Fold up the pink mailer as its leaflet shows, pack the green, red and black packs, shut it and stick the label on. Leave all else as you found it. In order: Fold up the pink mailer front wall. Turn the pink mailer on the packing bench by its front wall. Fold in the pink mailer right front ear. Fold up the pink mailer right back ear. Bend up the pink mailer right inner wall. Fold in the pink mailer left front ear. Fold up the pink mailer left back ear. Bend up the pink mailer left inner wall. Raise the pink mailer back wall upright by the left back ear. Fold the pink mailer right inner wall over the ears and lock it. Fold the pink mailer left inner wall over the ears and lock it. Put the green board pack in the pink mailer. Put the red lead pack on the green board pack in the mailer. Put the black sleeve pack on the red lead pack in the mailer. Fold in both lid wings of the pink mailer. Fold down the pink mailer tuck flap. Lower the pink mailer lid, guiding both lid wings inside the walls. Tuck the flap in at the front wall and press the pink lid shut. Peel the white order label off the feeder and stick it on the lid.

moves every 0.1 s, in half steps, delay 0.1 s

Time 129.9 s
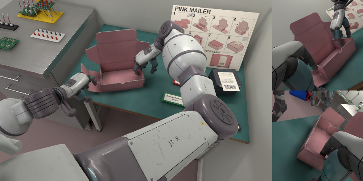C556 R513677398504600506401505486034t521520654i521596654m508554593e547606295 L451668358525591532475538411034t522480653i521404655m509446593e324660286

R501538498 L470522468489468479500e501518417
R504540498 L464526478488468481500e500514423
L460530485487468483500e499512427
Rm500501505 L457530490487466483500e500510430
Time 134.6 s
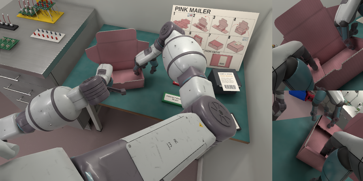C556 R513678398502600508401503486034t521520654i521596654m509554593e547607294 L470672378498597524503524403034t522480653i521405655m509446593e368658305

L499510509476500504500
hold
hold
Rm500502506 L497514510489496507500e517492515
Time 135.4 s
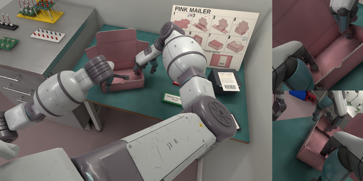C556 R513678398502600508401503485034t521520654i521596654m509554592e547607294 L468677380486599496507497400033t522480653i522405654m509446593e378654311

Rm499501506 L483502506495494492500e474498512
L482494503501496482500i499498501e458512491
L483488501505498473500i498498501e453520474
L486490501505498468500i497498501e449524465
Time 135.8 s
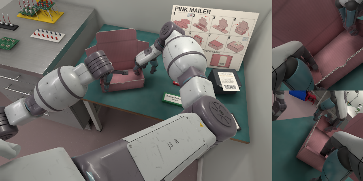C556 R513678398502600508401503486034t521520654i521596654m509554592e547607294 L466676380493600493510494401034t522480653i523405655m509446593e371655311

L489494503505498468500
L492500505503498479500i497499500
hold
L500504504i498499499
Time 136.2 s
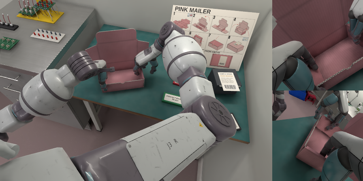C556 R513678398502600508401503486034t521520654i521596654m508554592e547607294 L465674379512599496509495400034t522480653i521404655m509446593e364658305

hold
L501506503
L500514500500498500500
Rm499502507 L499522497499498497500
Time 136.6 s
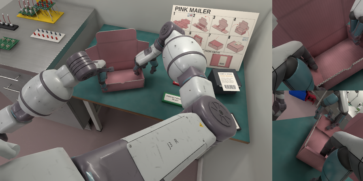C556 R513678398502600508401503486034t521520654i521596654m508554592e547607294 L465674379512599496509495401034t522480653i521403654m509446593e364658305

L499528497i499501500
L500536500m500500499
Rm500502507 L499540502495498504500
L499542502493498508500
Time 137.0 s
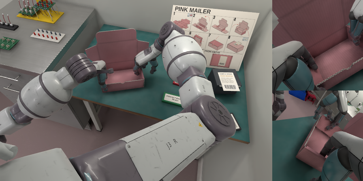C556 R513678398502600508401503486034t521520654i521596654m508554592e547607295 L465675379512599499509498400034t522480653i521404655m508446593e364658304

L500538500489498514500m500500499
L498534499485498521500
L496530500485498521500
L493526500487498518500m500501499
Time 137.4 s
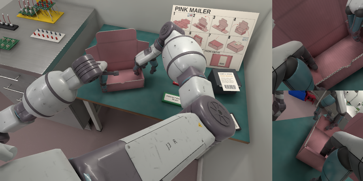C556 R513678398502600507401503486034t521520654i521596654m509554592e547607294 L464676379498600498510498401035t522480653i521404655m508445593e369656309

L489522498489498510500i499501500
Rm500503507 L489520498491496504500
L488520500493496500500i499502500m501502498
hold
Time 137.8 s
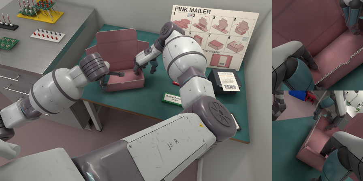C556 R513678398502600508401503486034t521520654i521596654m509554592e547607294 L464676379490599495509496401035t522480653i521403655m508445594e371655311

Li499503499
L489520498
Rm499501506 L489518498
L495508497496494488500
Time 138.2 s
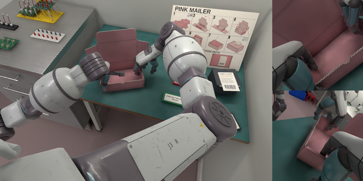C556 R513678398502600508401503486035t521520654i521596654m509554593e547607294 L464676379490599495508496400034t522480653i521404654m508445594e371655311

L500498496497494477500m502501498e479514476
L500496496501494468500m501501498
L500498500504496465500i499502500
L498510503504496474500
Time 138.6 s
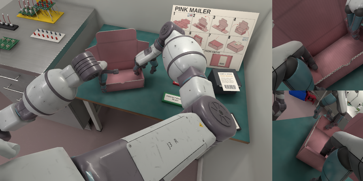C556 R513678398502600508401503486034t521520654i521596654m508554592e547607294 L464674378508600496509495401033t522480653i521405654m509447592e365658305

L500520504501496487500
L501528505499498495500
L504536505
L507538504i499499501
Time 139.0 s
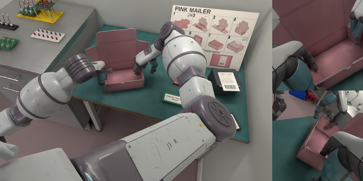C556 R513678398502600508401503486034t521520654i521596654m508554593e547607294 L465675379514599499510497401032t522480653i522407654m509448590e363659303

L509538505
L505536503491500507500i499499500m499499502
L499530502491500515500i500499500
L499528502489500519500m499498503
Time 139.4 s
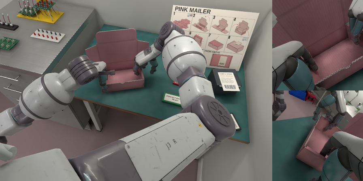C556 R513678398502600508401503486034t521520654i521596654m508554592e547607295 L465676379508600499510498401033t522480653i521405655m509448590e366658305

L499526502489500519500i500499500
L496522502489500519500m500498503e514490520
L492520502490500517500m500497503
L489518503490500513500i498501499m500498503
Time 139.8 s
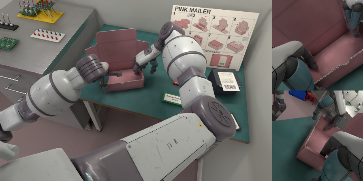C556 R513678398502600508401503486034t521520654i521596654m508554593e547607294 L464677378494600496510497401034t522480653i523403655m508446592e370656309

L487516502m500498503
L486516503493498503500
L488516504i497503500
Li497504500m500499501
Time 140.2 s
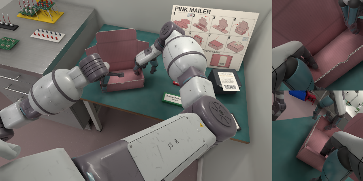C556 R513678398502600508401503486034t521520654i521596654m508554593e547607294 L464677378491599495509496400036t522480653i523402655m508445594e370655310

hold
Li497505499
Li496505499m500499501
Rm500501506 L488516504495494501500
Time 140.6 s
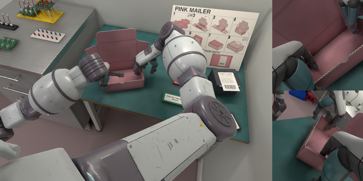C556 R513678398502600508401503486034t521520654i521596654m508554593e547607294 L464676378491599495509496400035t522480653i523402655m508445593e370655310

L489512503i496506499m500499501
L488506500
L488504500i497506499
L490504501
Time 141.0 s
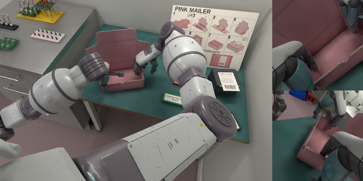C556 R513678398502600508401503485034t521520654i521596654m509554593e547607294 L463676378491599494509495401035t522480653i521404655m508445594e370655310

Lm500500499
L496510502m500501499
L498512503
L499516502
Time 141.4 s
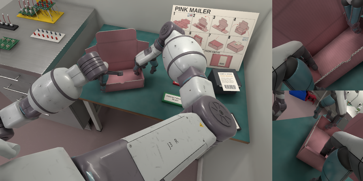C556 R513678398502600508401503485034t521520654i521596654m509554593e547607294 L463676378491599493510494401034t522480653i521405654m508445593e370655310

hold
Rm500502505 L497516501
hold
Lm500501499
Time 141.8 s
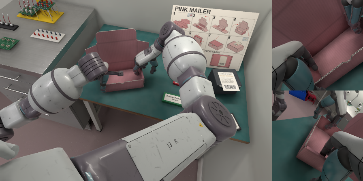C556 R513678398502600508401503486034t521520654i521596654m509554592e547607294 L463676378491599494510495401034t522480653i521406654m508445593e371655310

Li497502499
L499516502
L498520503
Rm499501506 L499526506i497501500
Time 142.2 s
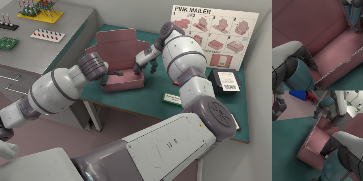C556 R513678398502600508401503486034t521520654i521596654m509554592e547607294 L463676378491599494510495401033t522480653i521406654m508446593e371655310

L499530506
L500536504i497499500
L501538503i497498500
L502540504i497497500m500499501
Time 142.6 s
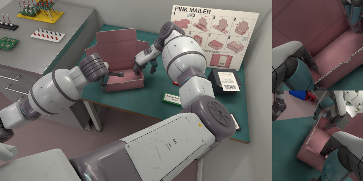C556 R513678398502600508401503486034t521520654i521596654m508554592e547607295 L463677379490599496511497401032t522480653i521407655m509447592e371655310

L502540504m500498501
Rm500501507 L504540505m500498502
L505540503i500499500
L507540504
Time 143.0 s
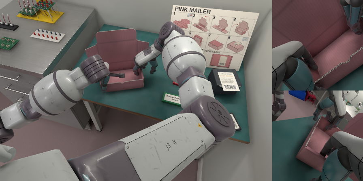C556 R513678397502600508401503486034t521520654i521596654m509553592e547607295 L463677379490599498512499401034t522480653i521404655m509446592e371655310

Lm499498503
hold
hold
Rm499502506 L505520503
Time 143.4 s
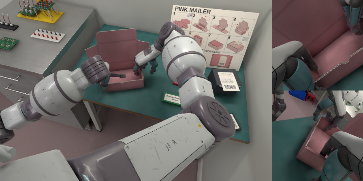C556 R513678397502600508401503486034t521520654i521596654m509553592e547607295 L464677379490599498512499401034t522480653i521404655m509446592e372655310

L506502501m498498503
Rm499503507 L509488501490502494500e501496505
L511476502493502491500m499500501
L505480503495502492500m500501499
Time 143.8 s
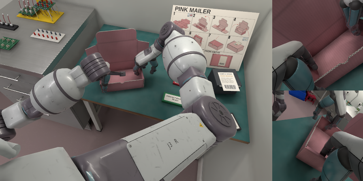C556 R513678398502600508401503486034t521520654i521596654m508554593e547607294 L465674378493600495511495401035t522480653i521404655m508444595e372655311

Rm500502506 L503496502i500501500
Lm501501498
hold
hold
hold
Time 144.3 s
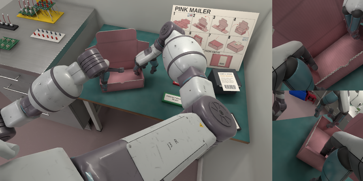C556 R513678398502600508401503486035t521520654i521596654m508554593e547607294 L465672378494600493511494401034t522480653i522404655m509445593e372655311

L501510503
L499514502
Rm500502505 L500514500
hold
Rm500501505
